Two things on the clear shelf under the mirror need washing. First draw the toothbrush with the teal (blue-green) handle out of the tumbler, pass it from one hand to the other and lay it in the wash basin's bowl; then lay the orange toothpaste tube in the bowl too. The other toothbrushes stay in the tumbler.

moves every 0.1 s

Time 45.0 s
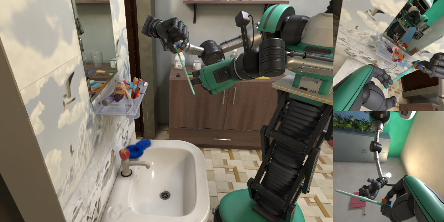C529 R514535429506534406588454489005t517530624i516555625m507545562r490543556l478542551e555562507 L532552410500534594592462514026t515474624i524433625m507433625r490459566l479461560e638541381

R522508505488484496500
R518507504490487497500
R513505503493490497500
R508503502496494498500
hold
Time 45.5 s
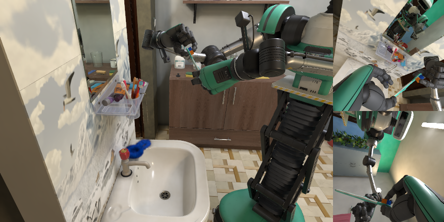C529 R523538431526519405585450514005t517530624i516555625m507545562r490543556l478542551e557567503 L532552410500534594592462514026t515474624i524433625m507433625r490459566l479461560e638541381

hold
hold
L500501503
Rt500515496 L500502506500500499500
L500504510501499498500
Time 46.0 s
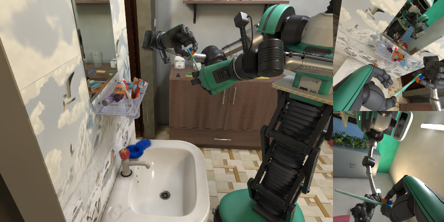C529 R523538431527519405585450514004t516531624i516556625m507545562r490543556l478542551e557567503 L531553411500533594591462514026t515474624i524433625m507433625r490459566l479461560e638541381

L499506514501499497500
L498508517501499497500
L498508519501499497500e500501500
L499508518501498496500
L499507516
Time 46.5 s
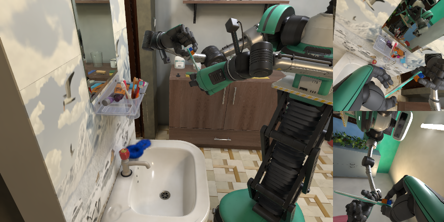C529 R523538431527519405585450514004t516531624i516556625m507545562r490543556l478542551e557567503 L531557420499532595589456515026t515474624i524433625m507433625r490459566l479461560e638542381

L499505512501499498500
L500504508501500498500
L500502504
hold
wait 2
L499500499t500495500i500505500m500505500
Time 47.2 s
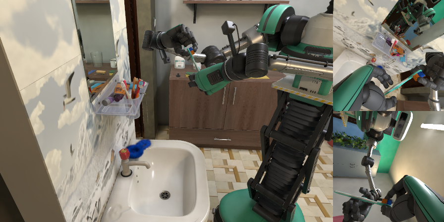C529 R523538431527519405585450514004t516531624i516556625m507545562r490543556l478542551e557567503 L530558423500531595588454515026t515474624i524433625m507433625r490459566l479461560e638543382

hold
L499500499t500495500i500505500m500505500
Lt500495500i500506500m500505500
Lt500496500i500505500m500505500
Lt500495500i500506500m500506500
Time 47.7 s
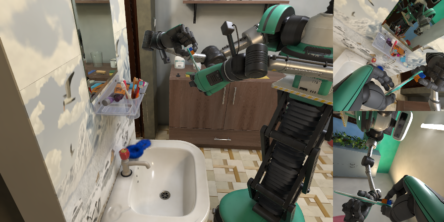C529 R523538431527519405585450514004t516531624i516556625m507545562r490543556l478542551e557567503 L530558422500531595588454515010t515466625i524441626m507441626r490459566l479461560e637543382

Lt500495500i500506500m500506500
Lt500495500i500506500m500506500
Lt500498499i499502499m499502499
Lt500492497i499503498m499503498r500500498l500500499
Lt501486494i498505497m499505496r500500497l500500497
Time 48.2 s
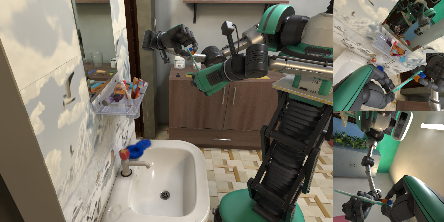C529 R523538431527519405585450514004t516531624i516556625m507545562r490543556l478542551e557567503 L530558422500531595588454515004t515464625i524445626m506445626r490459566l479461560e637543382

Lt501485494i498507497m500506496
Lm500507497r500500497l501500497
Lr500500497
Lt502487496m499507497l501500498
Lr500500497l500500498
hold
Rt500507498i501493498 Lt501486495r500500497l500500498
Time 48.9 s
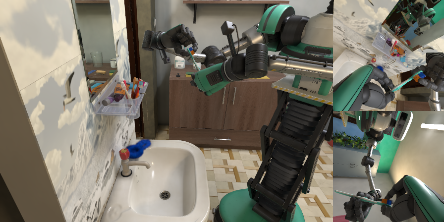C529 R523538431527519405585450514004t516531624i516556626m507545562r490543556l478542551e557567503 L530558422500531595588454515002t515462624i523445625m507446625r491460559l479461554e637543382

Rt500501500i500499500
Rt500499500i500501500
Rt500498500i500501500 Lr499499499l500499499
Rt500498500i500502500
Rt500498500i500502500
Rt500493500i499510500m500499504r500500503l500500502 Lr500499499l500499499
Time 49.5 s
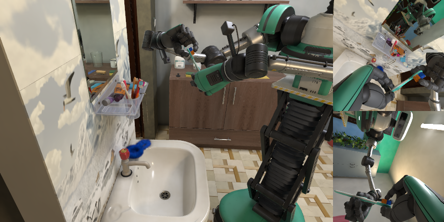C529 R523538431527519405585450514010t516527625i516560626m507545562r490543556l478542551e557567503 L530558422500531595588454515002t515462624i523445625m507446625r490459557l479460552e637543382

Rt500488500i499515500r500499504l500499503
Rt500485500i499518500m500499508r500498507l501498506
Rt500491499m500500504 Li499507498r500499499l500499499
Rt500497499i500506499m500500506r500500503l500500503
Rm499500504r500500502l500500502
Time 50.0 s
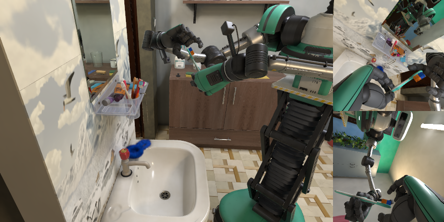C529 R523538431527519405585450514033t516514624i515579626m507544570r490541563l479540557e557567503 L530558422500531595588454515002t515462624i524445626m507446625r490458556l478458551e637543382

Rr500500502
Rm500500502
Rr500499502l500500501
R500499500
R499496501
R497492503
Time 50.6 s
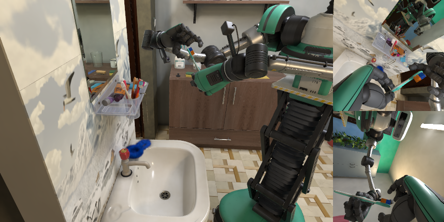C529 R523537431527519405585450514032t516514624i515579625m506543574r490540566l478540559e557566503 L530558422500531595588454515002t515462624i524445626m507446625r490458556l478458551e637543382

R494488505500501499500 L500501500
R491485507500504497500 L499504501499500500500
R489486507501509493500 L498509501497501501500
R489493507501516489500 L497514501494503502500
R490500507502521485500e515531530 L497517500490505504500
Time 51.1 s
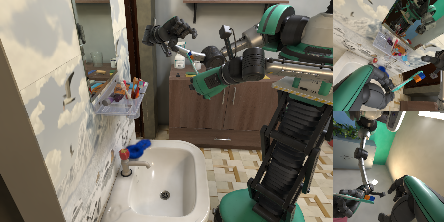C529 R517532434514518403580440500032t516514624i515579625m506543574r490540566l478540559e557567507 L529563422502536593589457515002t515462624i524445626m507446625r490458556l478458551e636544384

R490505507502525483500e521535535 L497517501486507505500
R491506506502526482500e524534534 L497517501484508506500
R491506505501527482500e526531531 L497517500484508506500
R491507504501526482500 L497519500484508506500e495492508
R490506503502526482500 L497517500484508506500
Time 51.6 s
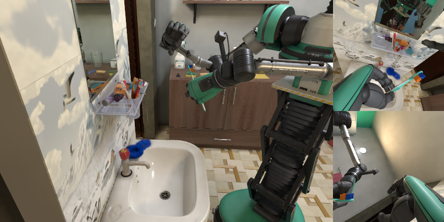C529 R511535437477523406550419468032t516514624i515579625m506543574r490540566l478540559e568583523 L528573422509560579595470512002t515462624i524445626m507446625r490458556l478458551e632541389

R490506503502527481500 L497518500484508506500
R490505504502527481500 L497518500484508506500
R491504504502524484500 L498516501485507505500
R493503503501518488500 L499512501488506504500
R494502502501514491500 L499509501491504503500
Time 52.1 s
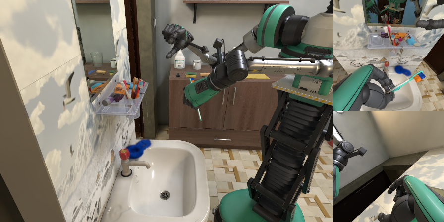C529 R505538438451537421510412453032t516514624i515579625m506543574r490540566l478540559e575583540 L527581421512579561598481506002t515462624i524445626m507446625r490458556l478458551e630540392

R495503502501513492500 L499509500493504503500
R496502501501512492500e497482519 L499509500493504503500
R497502500501512491500e504510491 L499510501492504503500
R494502500501514490500 L499510501491504503500
R492502500501516489500 L499510500491504504500
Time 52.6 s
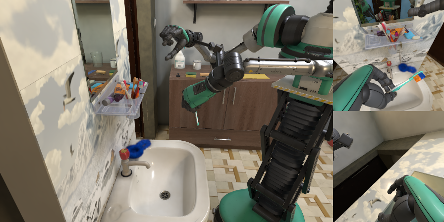C529 R502540439442547434485414452032t516514624i515579625m506543574r490540566l478540559e575582542 L526586421511587548599486501002t515462624i524445626m507446625r490458556l478458551e630540393

R491502501502519487500 L499513500489506505500
R489503501503523484500 L499516500486507505500
R488503502503526483500 L498518502484508505500
R487504502503527482500 L497519503484508506500
R487504502503527482500 L496519506485508506500
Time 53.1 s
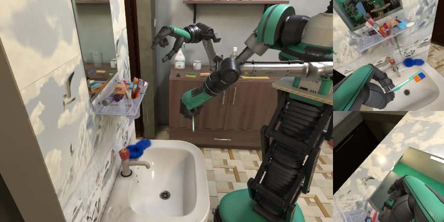C529 R496543441437567460444425464032t516514624i515579625m506543574r490540566l478540559e577592516 L525596421507597524599495490002t515462624i524445626m507446625r490458556l478458551e629541394

R487504502504527481500 L495519510485507506500
R486504501504527481500 L493518514486507505500
R486504502504527481500e482476461 L492517517488506505500
R483506502503524483500 L492514516490505504500
R479508503503521486500 L494510513492504503500e495508514
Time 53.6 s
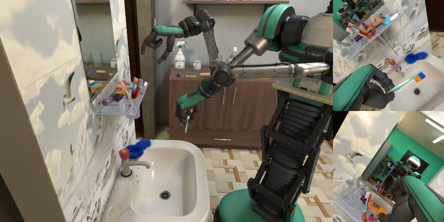C529 R489547443451586488414450493032t516514624i515579625m506543574r490540566l478540559e570583495 L521604427501600503598500480002t515462624i524445626m507446625r490458556l478458551e627543400

R473513503502515490500 L496506508e498508510
R466517503502508494500 L498503503498501501500e499507505
R461521503501503498500
R459522503
R463524503500500500500
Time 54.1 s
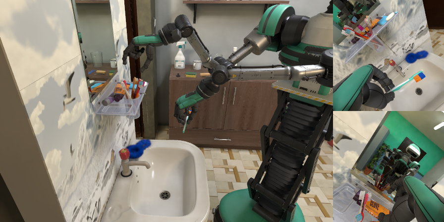C529 R471556445457590496410457502032t516514624i515579625m506543574r490540566l478540559e566576491 L520605428500600500598500479002t515462624i524445626m507446625r490458556l478458551e626546403

R469525503500499498500
R477526502500499497500
R484526501500499497500
R490522500500499497500
R494515500
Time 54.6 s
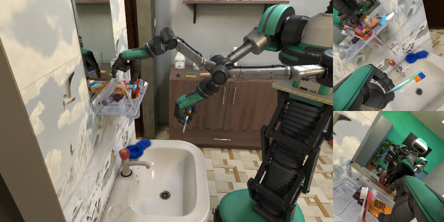C529 R462569446462593496407462501032t516514624i515579625m506543574r490540566l478540559e564574491 L520605428500600500598500479002t515462624i524445626m507446625r490458556l478458551e626546403

R497508500500500499500
hold
Lt502487496r500499500
hold
hold
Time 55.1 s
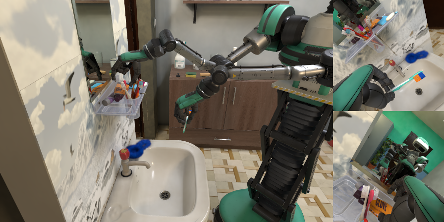C529 R461570446463593496407463501032t516514624i515579625m506543574r490540566l478540559e564574491 L520605428500600500598500479002t515462624i524445626m507446625r490457556l478458550e626546403

R499501500
R498504499
R497508499
R497512498
R496514499
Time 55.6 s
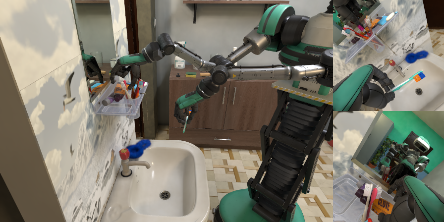C529 R460574445463593496407463501032t516514624i515579625m506543574r490540566l478540559e564574491 L520605428500600500598500479002t515462624i524445626m507446625r490457556l478458550e626546403

R497514499
R497514500
R498513500
R498510500
R499506500
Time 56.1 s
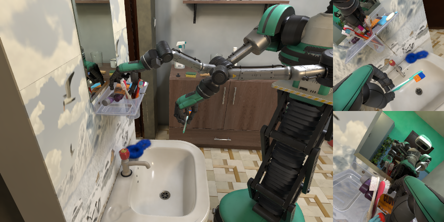C529 R458580445463593496407463502032t516514624i515579625m506543574r490540566l478540559e565575492 L520605428500600500598500479002t515462624i524445626m507446625r490457556l478458550e626546403

hold
hold
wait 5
Rt500505500i500495500
hold
Ri500495500
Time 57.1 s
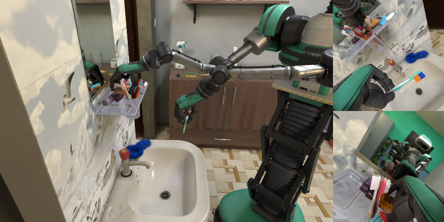C529 R458580445463593496407463502026t516518624i515575625m506543574r490540566l478540559e565576492 L520605428500600500598500479002t515462624i524445626m507446625r490457556l478458550e626546403

Rt500503500i500496500
Rt500503500i500496500
Rt500503500i500496500
Rt499503500i499496500
R500499500t499499500i499500500
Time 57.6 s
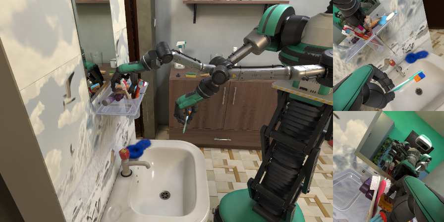C529 R458580445463593496407463502021t515521624i515571625m506543574r490540566l478540559e565576492 L520605428500600500598500479002t515462624i524445626m507446625r490457556l478458550e626546403

R500498500t500504500i501495499m500500499r500500499
R500497500t501509499i502490498m500500497r500500497l501500498
R500496501t501515498i502486497
R499497501m500500497r500500497l501500497
Rt500510498i501490498m500500497r500500497
